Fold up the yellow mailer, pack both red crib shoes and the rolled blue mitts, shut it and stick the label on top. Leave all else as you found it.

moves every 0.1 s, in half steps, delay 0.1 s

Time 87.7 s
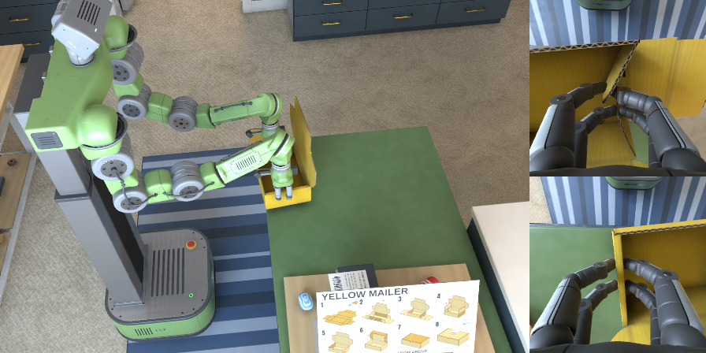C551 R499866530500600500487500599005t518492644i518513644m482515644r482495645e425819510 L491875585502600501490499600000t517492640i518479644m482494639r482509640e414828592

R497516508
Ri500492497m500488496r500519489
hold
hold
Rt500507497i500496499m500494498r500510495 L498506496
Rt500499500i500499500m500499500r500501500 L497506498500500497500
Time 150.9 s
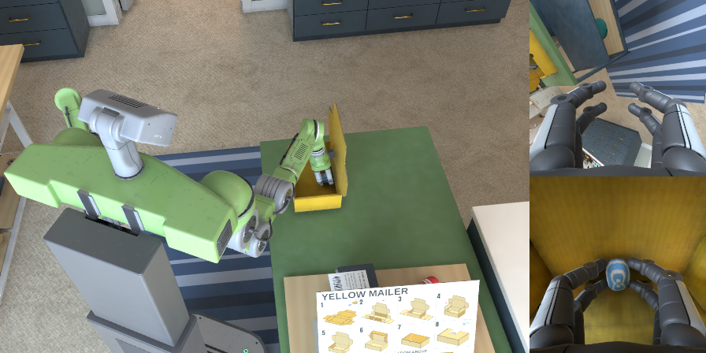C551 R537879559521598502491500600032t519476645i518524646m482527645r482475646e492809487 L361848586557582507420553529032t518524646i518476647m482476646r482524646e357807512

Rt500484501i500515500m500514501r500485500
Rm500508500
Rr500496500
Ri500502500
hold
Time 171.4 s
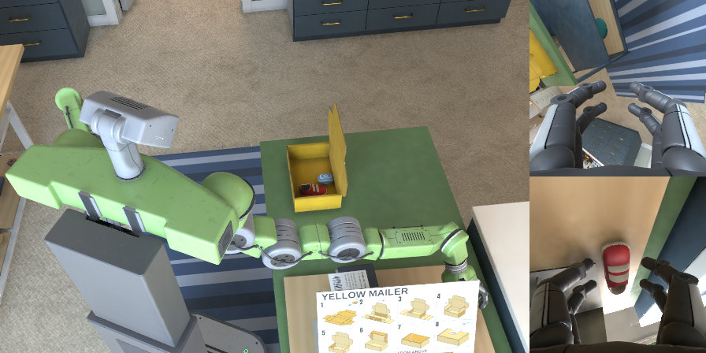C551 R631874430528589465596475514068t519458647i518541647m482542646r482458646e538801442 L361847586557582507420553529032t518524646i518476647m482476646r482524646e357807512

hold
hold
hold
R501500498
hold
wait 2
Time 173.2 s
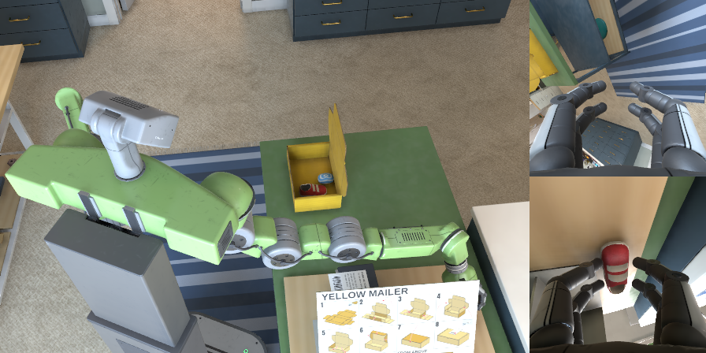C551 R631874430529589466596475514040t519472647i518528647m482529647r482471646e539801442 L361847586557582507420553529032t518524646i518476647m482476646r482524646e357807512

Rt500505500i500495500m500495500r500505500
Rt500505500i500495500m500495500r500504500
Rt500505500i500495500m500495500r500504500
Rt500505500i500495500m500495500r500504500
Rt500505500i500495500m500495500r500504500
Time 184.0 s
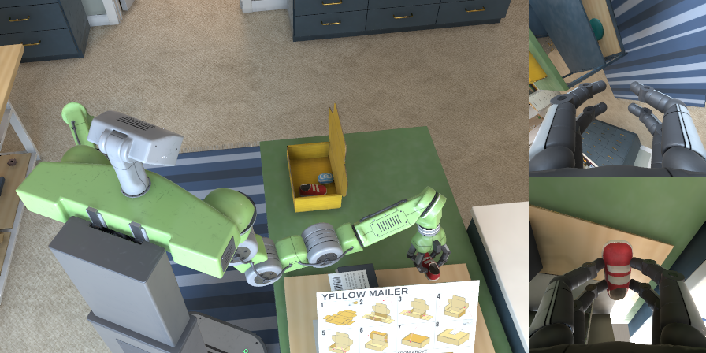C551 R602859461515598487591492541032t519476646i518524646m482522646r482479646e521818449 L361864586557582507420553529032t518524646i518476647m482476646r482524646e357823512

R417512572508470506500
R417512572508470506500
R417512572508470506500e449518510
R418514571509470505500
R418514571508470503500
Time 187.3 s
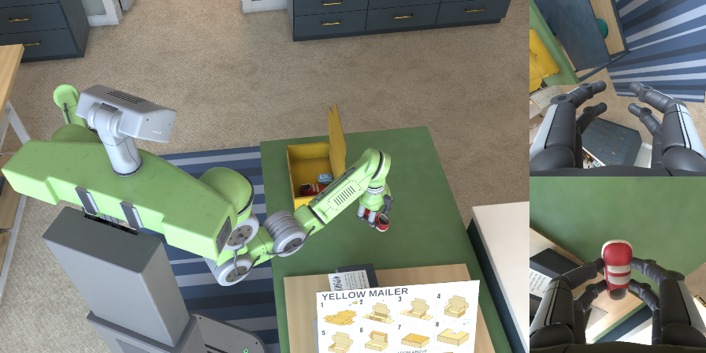C551 R570843491512599503567490574032t519476646i518524646m482522646r482479646e499807452 L361844586557582507420553529032t518524646i518476647m482476646r482524646e357803512

hold
B502504495
B505509486
B508516477
B511522469
B515527460
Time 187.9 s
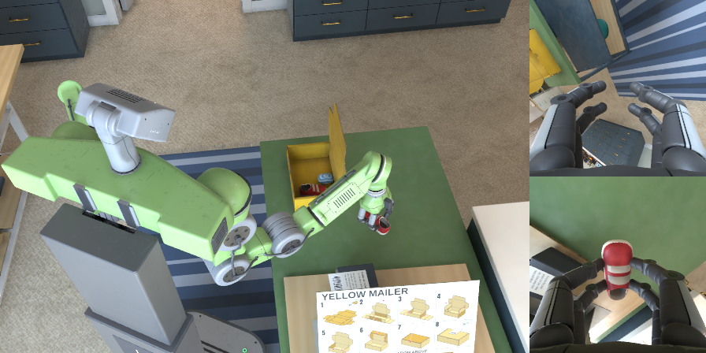C551 R570843487512599502570490571032t519476646i518524646m482522646r482479646e497807452 L365843591557582505421553532032t518524646i518476647m482476646r482524646e357803517

B518532452
B520537445
B523541439
B525544433
B527547428
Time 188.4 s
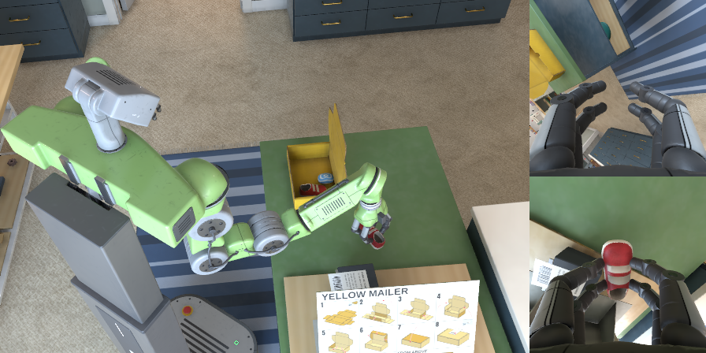C551 R564843473513599499583490555032t519476646i518524646m482522646r482479646e484807453 L386843617557582493430553548032t518524646i518476647m482476646r482524646e364803550

B529550425
B531552422
B531553420
B531554419
B531554419
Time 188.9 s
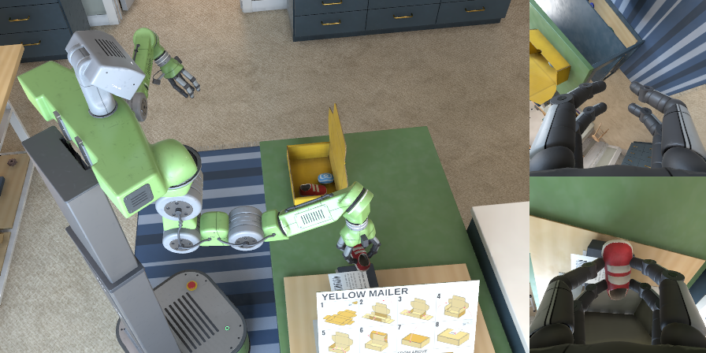C551 R552843457512599496595490531032t519476646i518524646m482522646r482479646e472807458 L418844643553582478445553565032t518524646i518476647m482476646r482524646e378803580

B531552420
B530550423
B529549426
B527547430
B524543436
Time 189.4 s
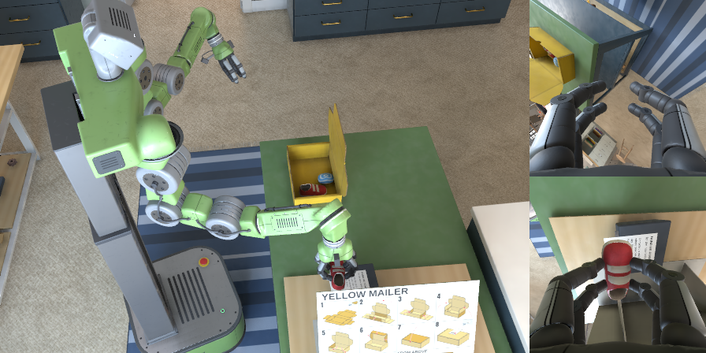C551 R533843441510599492599490499032t519476646i518524646m482522646r482479646e457807469 L467844661543582462469553579032t518524646i518476647m482476646r482524646e411803617

B522539442
B519534448
B516530455
B513525464
B510519472
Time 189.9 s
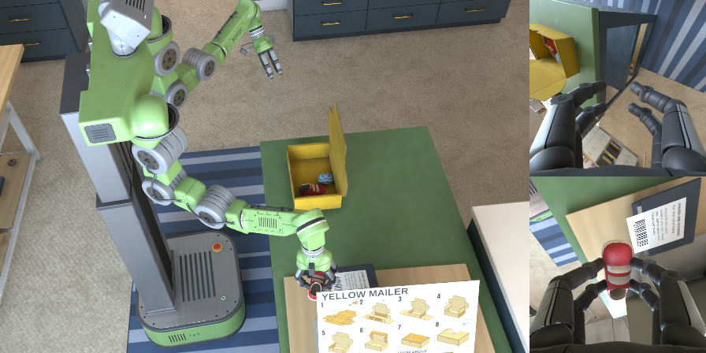C551 R521843436509599491598490480032t519476646i518524646m482522646r482479646e451807476 L496844664535582454484553583032t518524646i518476647m482476646r482524646e430803629

B507513481
R498502496 B503507490
hold
hold
hold
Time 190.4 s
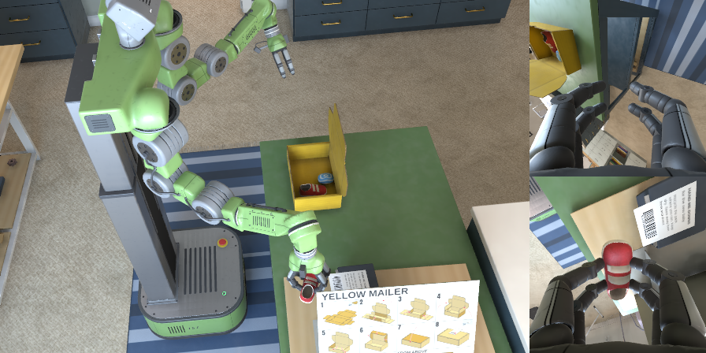C551 R516843434508599490596490474032t519476646i518524646m482522646r482479646e449807479 L506844663532582452489553584032t518524646i518476647m482476646r482524646e438803633

L500502500
hold
hold
hold
hold
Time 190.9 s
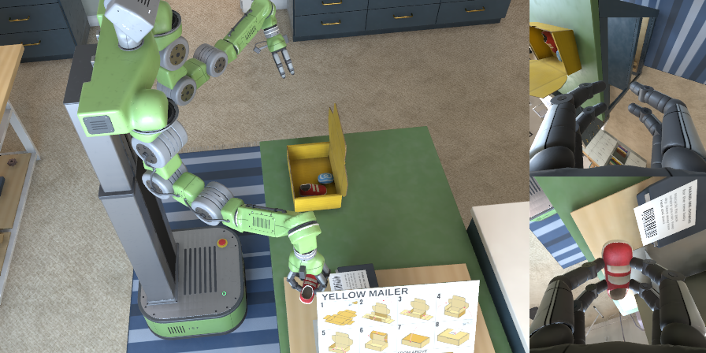C551 R516843434508599490596490474032t519476646i518524646m482522646r482479646e449807479 L506844663532582452489553584032t518524646i518476647m482476646r482524646e438803633

hold
R508506542500482503500
R517510585499464507500
R520512603499456507500
R519512605501456506500
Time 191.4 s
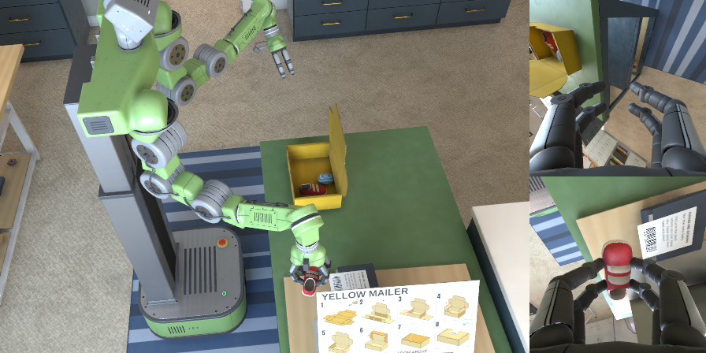C551 R519844446506599491599493491032t519476646i518524646m482522646r482479646e449808485 L506844663532582453489553584032t518524646i518476647m482476646r482524646e438803633

R516512602503456505500
R515510601506454505500
R511510598509452502500
R510510600510452500500e500504526
R510508600511452499500e503506522 Le502494501
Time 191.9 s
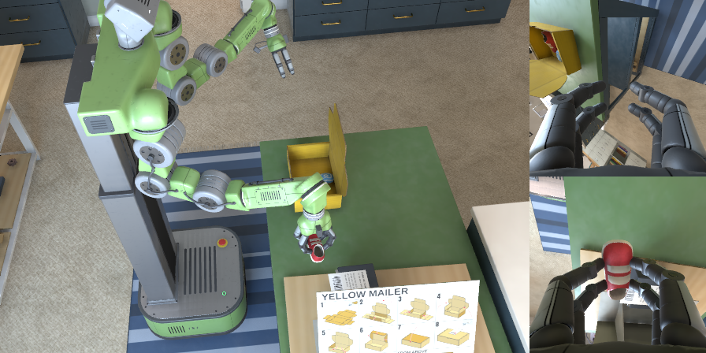C551 R523846471505600496595496530032t519476646i518524646m482522646r482479646e448808491 L506844663532582452489553584032t518524646i518476647m482476646r482524646e438803633

R507508600510452497500e503504522 Le502490501
R506506602511452496500
R505508601509452495500
R503508599508454493500
R502508601507456491500
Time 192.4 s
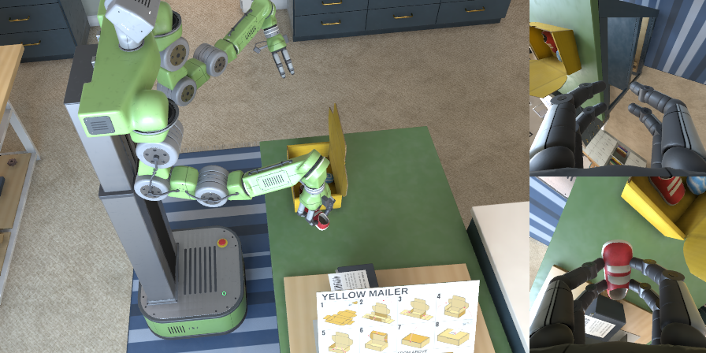C551 R525848500507600507572490569032t519476646i518524646m482522646r482479646e447811498 L506844663532582452489553584032t518524646i518476647m482476646r482524646e438803633

R499508601506458489500
R496508602504460488500
R495508600500462487500
R493508602498464486500
R492508601500464484500
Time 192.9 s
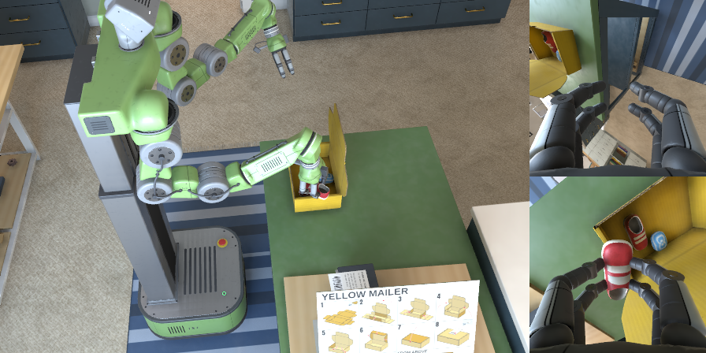C551 R525850531514598513535483592032t519476646i518524646m482522646r482479646e446816506 L506844663532582452489553584032t518524646i518476647m482476646r482524646e438803633

R489508601498464486500
R489508601497466485500
R490508599497466485500
R490510599497466485500
R489508594496468486500
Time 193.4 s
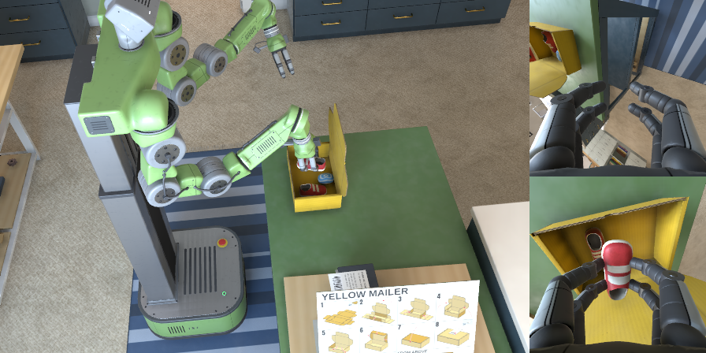C551 R523852560523596515500484599032t519476646i518524646m482522646r482479646e446819515 L506844663532582452489553584032t518524646i518476647m482476646r482524646e438803633

R492504558497480490500
R496502518
hold
hold
hold
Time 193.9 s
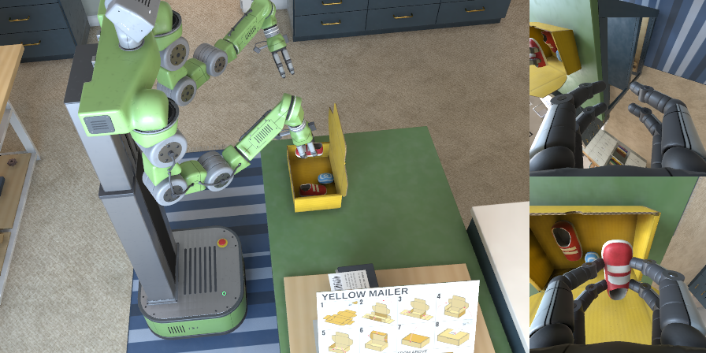C551 R522853571526595516488486598032t519476646i518524646m482522646r482479646e446819518 L506844663532582452489553584032t518524646i518476647m482476646r482524646e438803633

hold
R501500496
hold
R498502496
hold
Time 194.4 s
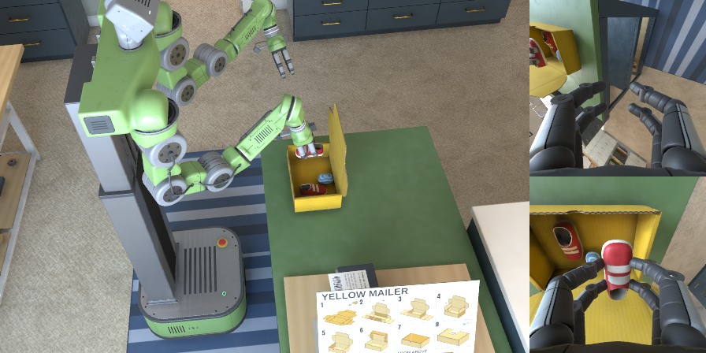C551 R523852570526595517488486598032t519476646i518524646m482522646r482479646e446819518 L506844663532582452489553584032t518524646i518476647m482476646r482524646e438803633

Ri500483495m500483494
R498506499
R497532495
R495560493500498500500
R496572492
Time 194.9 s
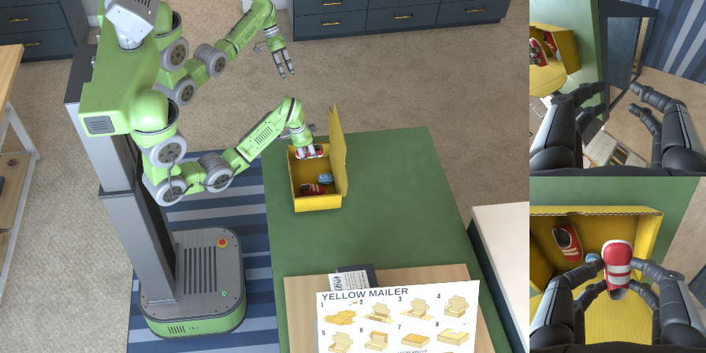C551 R523855570526595517488486598032t519476646i518524647m482522646r482479646e445821518 L506844663532582452489553584032t518524646i518476647m482476646r482524646e438803633

R498570496
R497566498
R498560499
R498546499
R498530499
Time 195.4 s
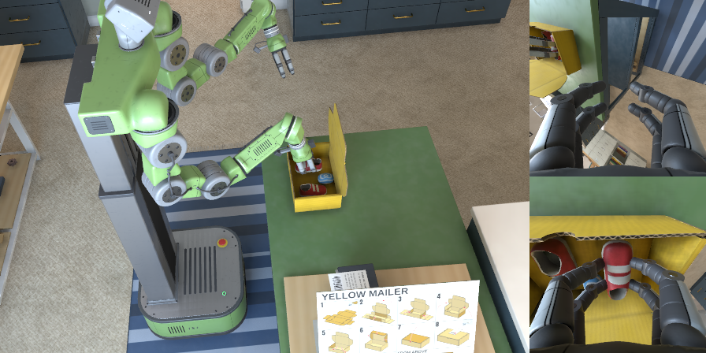C551 R522875569525595517487486598032t519476646i518524647m482522646r482479646e443827516 L506844663532582452489553584032t518524646i518476647m482476646r482524646e438803633

R498514499
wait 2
Rt500509498i500487497m500487496r500513496
Rt500503499i500496499m500496499r500504499
Rt500499500i500501500m500501500r500499500
Rt500499500m500501500r500499500
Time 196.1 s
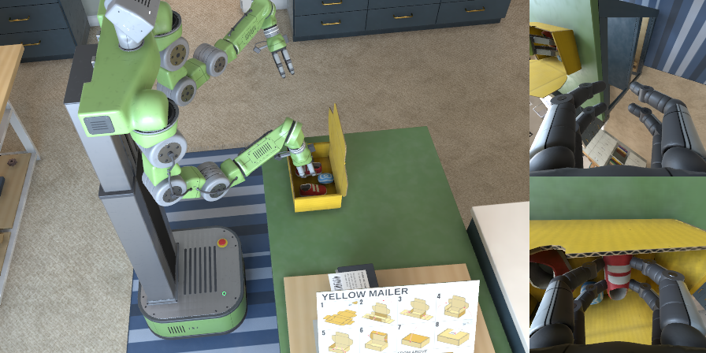C551 R522877569526595517487486598034t519475646i518525647m482523646r482478647e442828515 L506844663532582452489553584032t518524646i518476647m482476646r482524646e438803633

Rt500498500i500502500m500502500r500498500
Rt500498500i500502500m500502500r500498500
Rt500494500i500506500m500506500r500493500
Rt500494500i500507500m500508500r500491500
hold
hold
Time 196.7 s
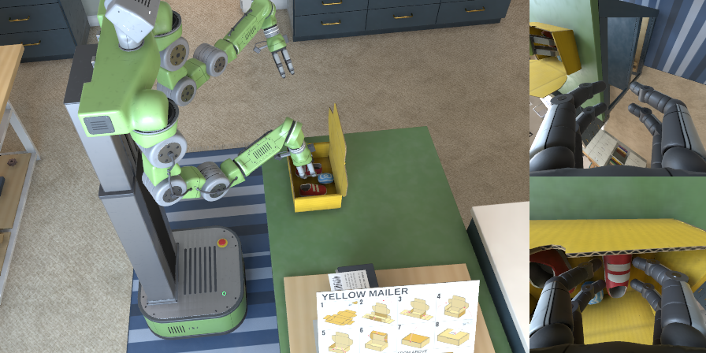C551 R522877569526595517487486598047t519468647i518531647m482530646r482470647e442828515 L506844663532582452489553584032t518524646i518476647m482476646r482524646e438803633

Rm500502500
hold
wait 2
R500496497
R498480496
R497462498
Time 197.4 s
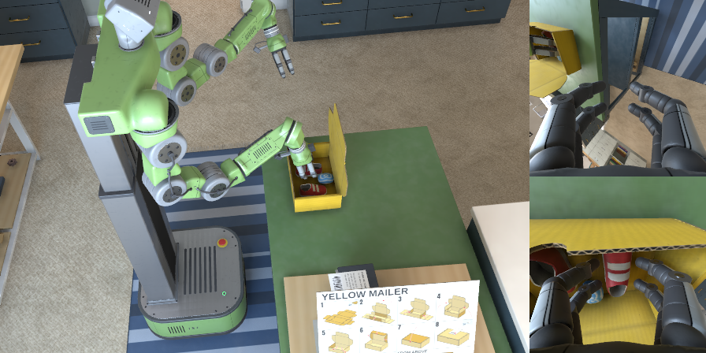C551 R522876569526595517487486598050t519467647i518533647m482533646r482467647e443828515 L506844663532582452489553584032t518524646i518476647m482476646r482524646e438803633

R498446499
R498434499
R498428499
R498434499
R498460499
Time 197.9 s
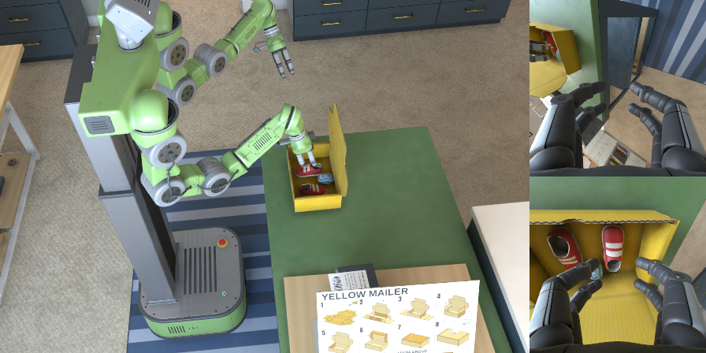C551 R522858569526595517487486598050t519467647i518533647m482533646r482467647e444822517 L506844663532582452489553584032t518524646i518476647m482476646r482524646e438803633

hold
hold
R500502497
R502498491500496500500t500503500i500497500m500497500r500503500 L502498491501504498500
R511482457497472500500t500505500i500494500m500495500r500505500 L515488461513528490500
R524466422493446499500t500505500r500505500 L532478428526554483500
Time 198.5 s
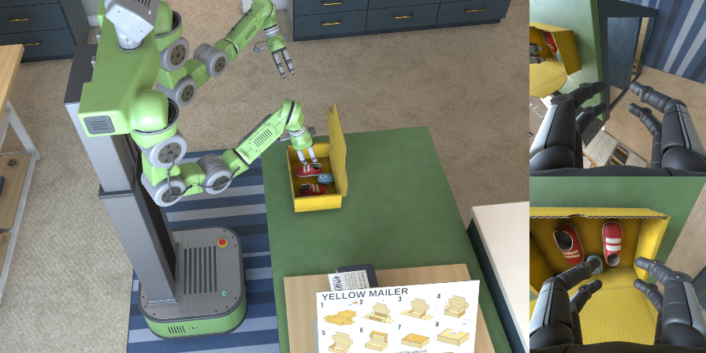C551 R523855568525595517483487598048t519469647i518532647m482532646r482468647e446820516 L507843662532582452493552585032t518524646i518476647m482476646r482524646e439803631

R530460404493436499500t500505500i500494500m500495500r500505500 L538474410531568481500
R530460401494434501500t500505500i500495500m500495500r500505500 L539474409528570481500
R529460403496432499500t500503499i500495498m500496499r500505499e526478487 L540474411523570480500e528474468
R531458407497432498500t500507498i500489497m500490498r500510497e552478473 L540474414522572482500e530466468
R531458407498432496500t500501500i500497500m500498500r500502500e558466472 L538474413521572483500
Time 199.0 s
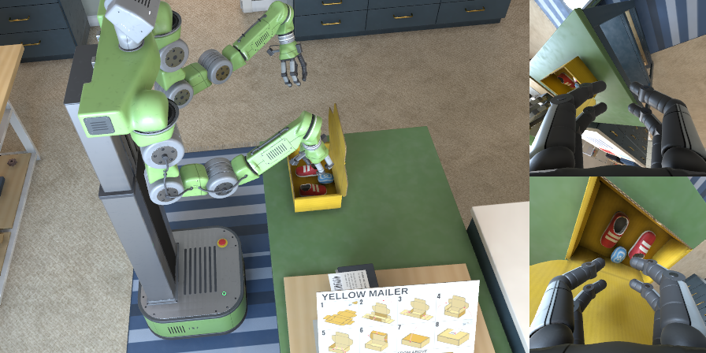C551 R530844542513596525429492570032t519476646i518524646m482524646r482476646e455815508 L517836639519589458556525579032t518524646i518476647m482476646r482524646e445800621

R530460404500434497500t500504500i500494499m500494499r500506499 L538474413518572484500
R530460404502434497500t500497501i500505501m500504501r500496501e531466481 L541472413515572484500e542464472
R531460407505434494500m500503501r500497501 L541476413513568487500
R540454417508434493500i500505501 L546474416509558489500
R548452439508438493500 L554476423506544492500
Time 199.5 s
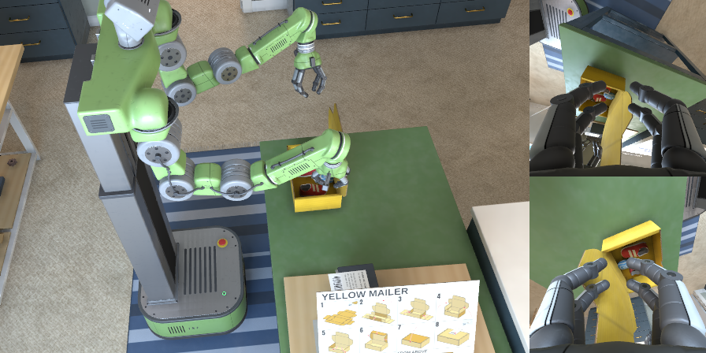C551 R538833519501595531402494521029t519477646i518522646m482522646r482478646e467806499 L527830618506593464594506534032t518524646i518476647m482476646r482524646e454795614

R558460495505460494500 L563476430504524495500e561456477
R558470546501482496500 L564478441500508497500
R535484546 L540488468
R508496522
R494500508
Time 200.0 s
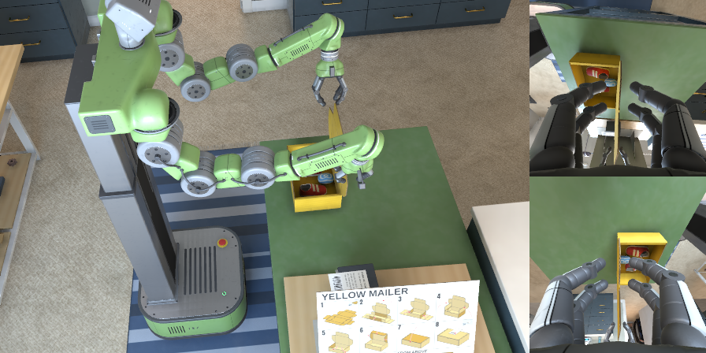C551 R552824518494594534401498488032t519476646i518524646m482523647r482477647e482790498 L543824601501594466599503512032t518524646i518476647m482476646r482524646e468787608

Re496460502
L496500499
R500504500
hold
L499504502
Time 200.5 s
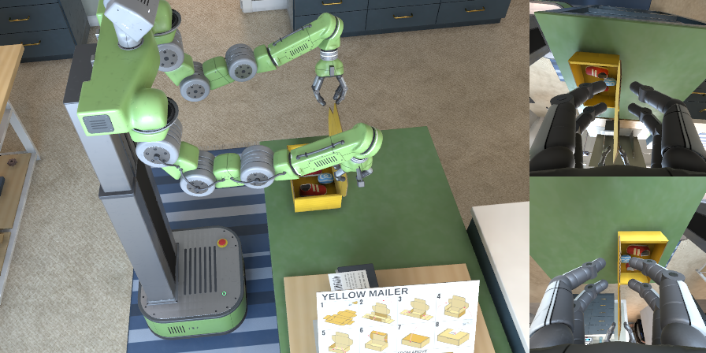C551 R552823519494594534401498489032t519476646i518524646m482523647r482477647e482791498 L542823601503594466599502513032t518524646i518476647m482476646r482524646e467787608

hold
Re497458500
hold
hold
R491524505500502500500 L497524490501502498500
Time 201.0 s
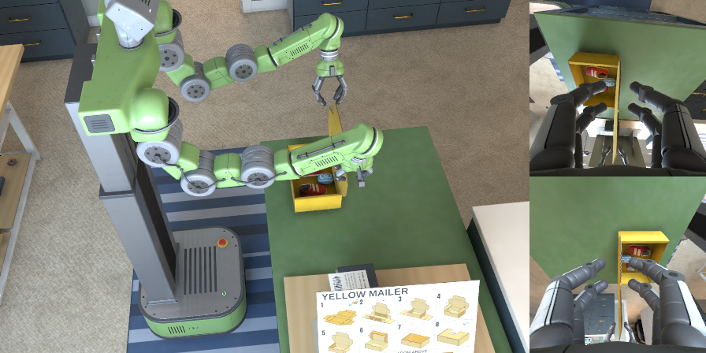C551 R552824519494594534401498489032t519476646i518524646m482523647r482477647e482791498 L542824601503594466599502513032t518524646i518476647m482476646r482524646e467787608

R484544510500504500500e482526504 L496544482
R483548512501504498500e481526505 L498548480e499516494
R488540511e486518504 L498540483
R491536511 L498534486
R494532511e496504505 L497532488
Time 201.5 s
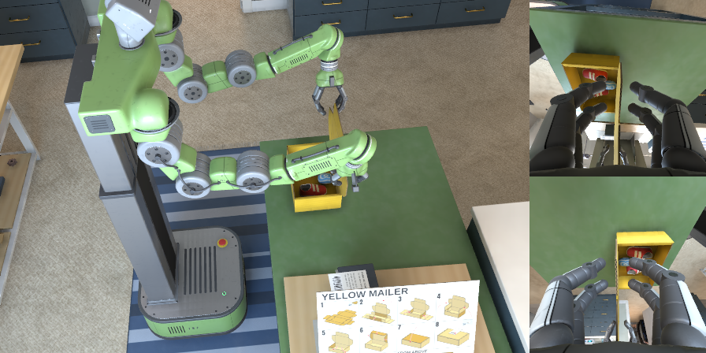C551 R549833521496594534400499491032t519476646i518524646m482523647r482477647e478797499 L542833597503594466599502512032t518524646i518476647m482476646r482524646e466793606

R499518507 L498518493
hold
R497502500
hold
hold
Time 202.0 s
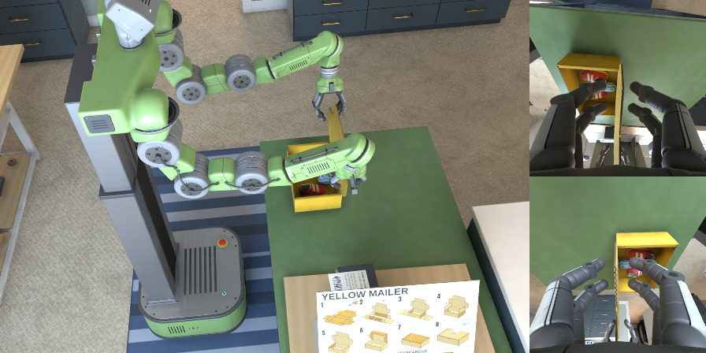C551 R549837523496594534400499491032t519476646i518524646m482523647r482477647e477799500 L542837596503594466599501512032t518524646i518476647m482476646r482524646e465795606

hold
R497502500
R496502502 L497500500
Le504508501
hold
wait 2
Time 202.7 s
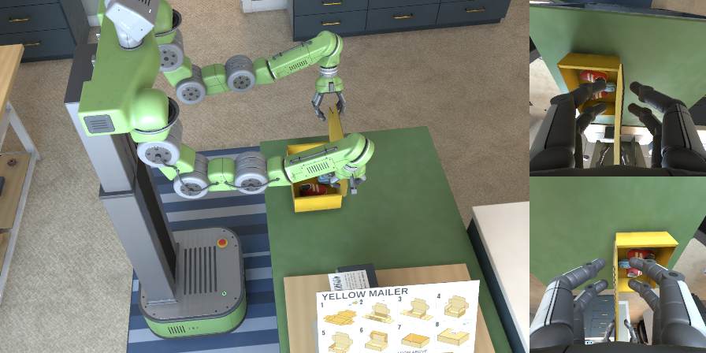C551 R549837523496594534400499491032t519476646i518524646m482523647r482477647e476799500 L542837596503594466599501512032t518524646i518476647m482476646r482524646e465796606

Rt500504500i500496500m500495500r500505500 Lt500496500i500505500m500504500r500496500
hold
Rt500504500i500496500m500495500r500505500 Lt500496500i500505500m500504500r500496500
Rt500504500i500496500m500495500r500505500 Lt500496500i500505500m500504500r500496500
Rt500504500i500496500m500495500r500505500 Lt500496500i500505500m500504500r500496500
Rt500504500i500496500m500495500r500505500 Lt500496500i500505500m500504500r500496500
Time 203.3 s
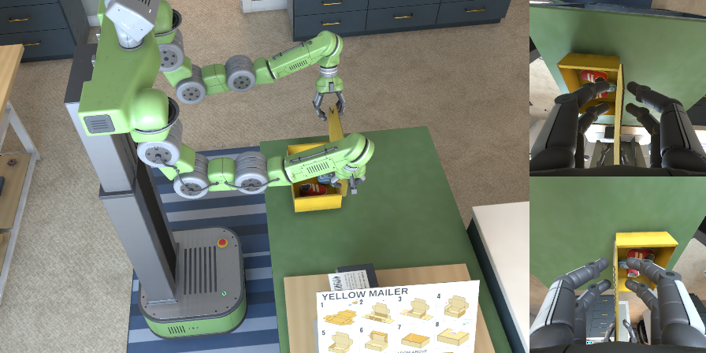C551 R549837523496594534400499491023t519481646i518519646m482518647r482482647e476799500 L542837596503594466599501512022t518519646i518481647m482480646r482520646e465796606

Rt500504500i500496500m500495500r500505500 Lt500496500i500505500m500504500r500496500
Rt500504500i500496500m500495500r500505500 Lt500496500i500505500m500504500r500496500
Rt500504500i500496500m500495500r500505500 Lt500496500i500505500m500504500r500496500
Rt500504500i500495500m500495500r500505500 Lt500496500i500505500m500504500r500496500
Rt500504500i500495500m500495500r500505500 Lt500496500i500505500m500504500r500496500
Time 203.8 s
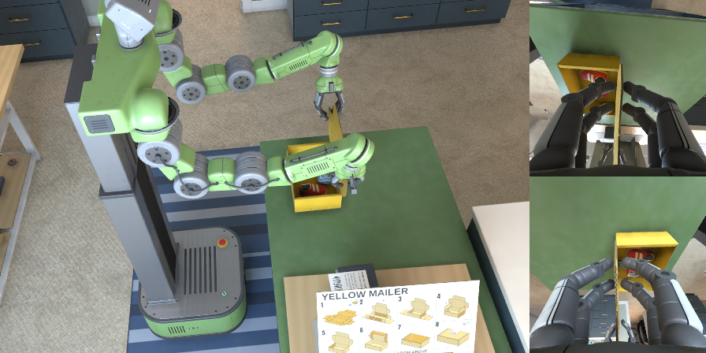C551 R549837523496594534400499491011t519487646i518514646m482511647r482489647e476799500 L542837596503594466599501512009t518513646i518488647m482486646r482514646e465796606

Rt500504500i500495500m500495500r500506500 Lt500496500i500505500m500505500r500496500
Rt500504500i500495500m500499499r500501499 Lt500501500i500505500m500505500r500496500
Rt500504500i500495500m500500499r500500499 Lm500505500r500496500
Rt500501500i500498499m500495498r500505498 Li500501499m500505500r500496500
Rt500504498i500493496m500489496r500511496 Lt500497499i500504498m500503499r500497499
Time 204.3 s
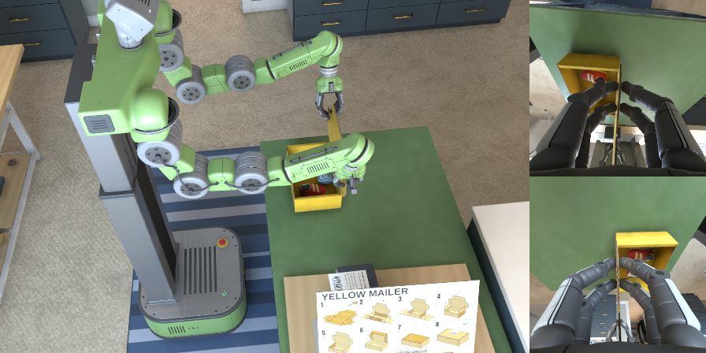C551 R549837523496594534400499491000t519492647i518508647m482509647r482491647e476799500 L542837596503594466599501512001t518512646i518494647m482492647r482510647e465796606

Rt500507496i500488494m500485494r500516494 Lt500493498i500509496m500507496r500492496
Rt500508496i500487494m500485493r500516493 Lt500490496i500514493m500512493r500487493
Rt500508496m500485493
hold
Lr500489495
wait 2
R492500501498518499500 L491500498501484498500
R486500502498536499500 L485500496501466498500
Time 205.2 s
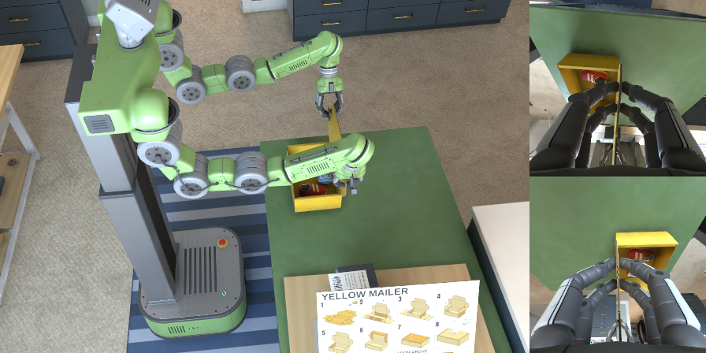C551 R549837523498594534400499496000t519493646i518507646m482507647r482493647e475800500 L542837596505594467599501517000t518510646i518496646m482494646r482508646e464797605

R480500502498542499500 L482500494501458498500
R480500502498542499500e483504502 L482500494500458497500e469522491
R482502504501542498500e466514504 L483500492498458499500
R483502505501544498500e466520504 L486502492498458499500e488504496
R487502507500544500500i500490495r500514494e485506503 L487502490500458500500e472510488
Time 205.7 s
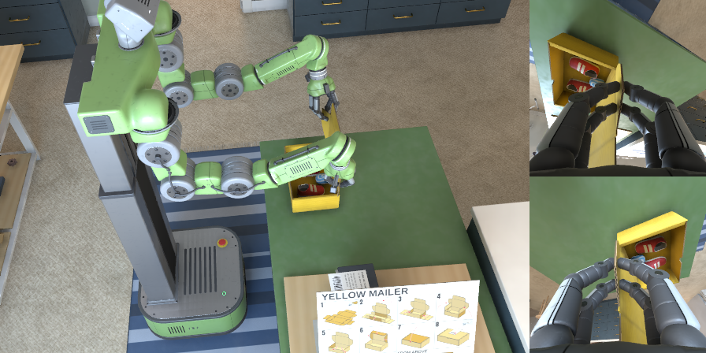C551 R544837523512594532407500536000t519492646i518506646m482507647r482494647e464806501 L538837595518594472584500553000t518511646i518497646m482493646r482508646e454803603

R485502509500542500500 L486502489501458498500
R484502510501542498500 L486502489500458497500
R484502510501544498500 L487502487497458498500
R486502512501544498500 L490502487498458499500
R487502513501542498500 L491502485498458499500
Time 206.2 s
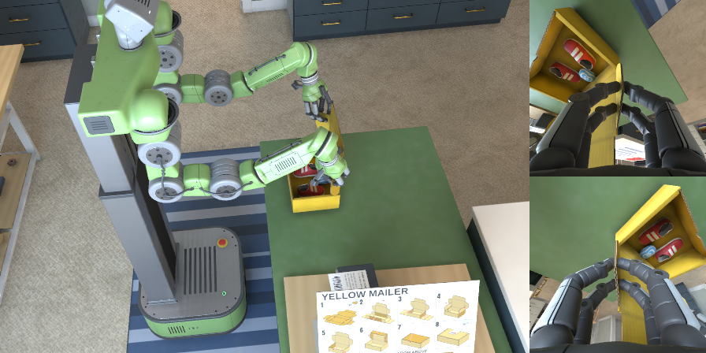C551 R542837525523594525426501567000t519492646i518506646m482507647r482493647e457809502 L535837592528594480560499580000t518511646i518497646m482493646r482508646e446807600

R490502513500542500500 L491502485498458499500
R490502513500542500500 L492502484498458499500t500490496i500511495m500511495
R489502514501542498500 L494502485498458499500
R489502514502542497500 L494502485498458496500
R490504515502542497500 L492502484498458496500
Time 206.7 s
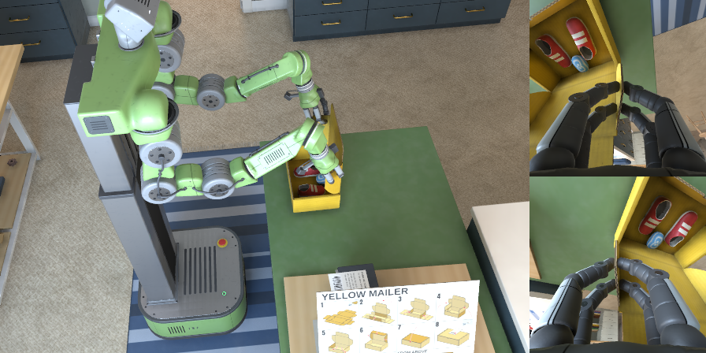C551 R539837528532593514457501590000t519492646i518506646m482507647r482493647e450811505 L534837590534594492525499597000t518511646i518496646m482493646r482508646e441808597

R490504515502542497500 L492502484498460496500
R492504517502542497500 L495502483498460496500
R490504515502542494500 L492504484498460493500
R483508512504536488500 L484510485498466483500
R475514509505528478500 L476514486500474474500
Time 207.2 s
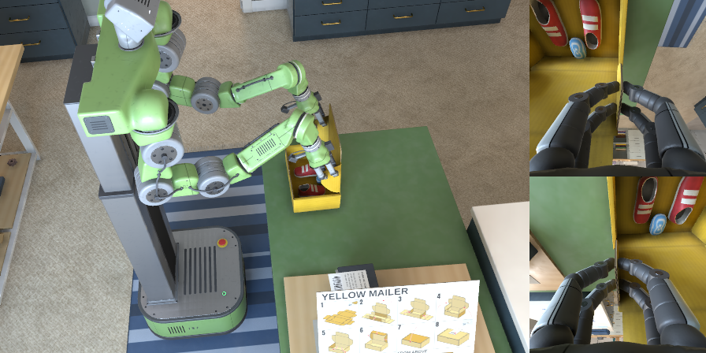C551 R537837531540592502495500600000t519492646i518506646m482507647r482493647e446812508 L532837586540592505487500599000t518510646i518496646m482494646r482508646e437809594

R463520504505516468500 L465522490500484467500
R457526499505506461500 L459526493503496461500
R458530498504498460500 L458532498505504458500
R462534496501494460500 L463534499505506458500
R468534495500492462500t500510495i500491495m500486494 L469534501507508462500
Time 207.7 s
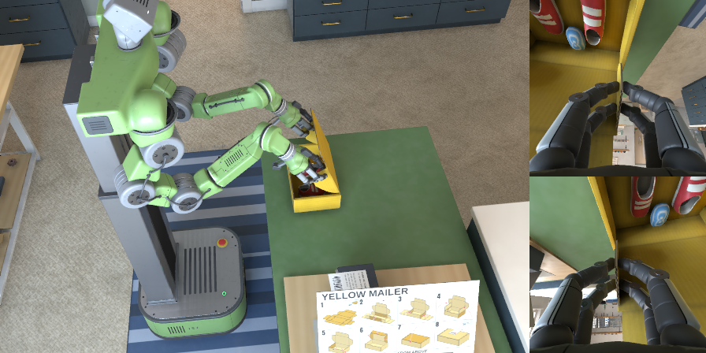C551 R528842531567574501504495600000t519492646i518506646m482507647r482493647e424823501 L523842584567574510480504598000t518510646i518496646m482493646r482508646e414820596

R472534496499492466500 L474534500506508467500
R477534497498492468500 L477534500508506468500
R480532497498494470500 L479532501508506471500
R486522499499496482500 L487522500505504481500
hold
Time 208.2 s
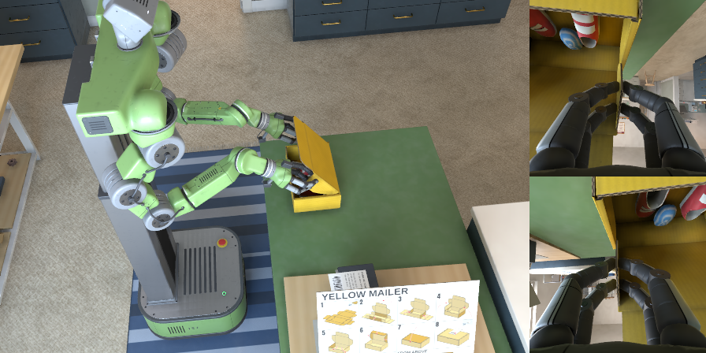C551 R522849530586551505496496600000t519493646i518507646m482507647r482493647e401829490 L517849585586551510487503599000t518510646i518496646m482493646r482508646e391826604

hold
R502504501
Rt500507497i500492497m500489496r500512495 Lt500490495i500512494m500510495
Rt500502499i500497499m500496499r500504499
Rt500499500i500501500m500501500r500499500
Rt500499500i500501500m500501500r500499500
R500502500t500499500i500502500m500502500r500498500
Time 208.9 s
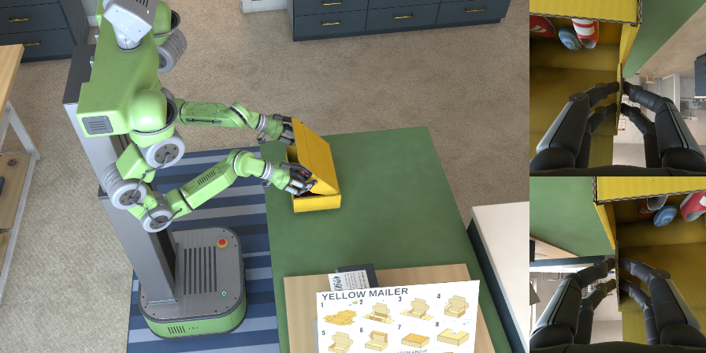C551 R522849530586550506496496600002t519490646i518508646m482508647r482491648e401829490 L517849585586550510487503599000t518510646i518496646m482493646r482508646e391826604

R500502500t500498500i500503500m500503500r500498500
Rt500495499i500506500m500507499r500493499
Rt500488499i500512500m500512499r500488498
Rt500487500r500489499
Rt500492501i500507501r500493500
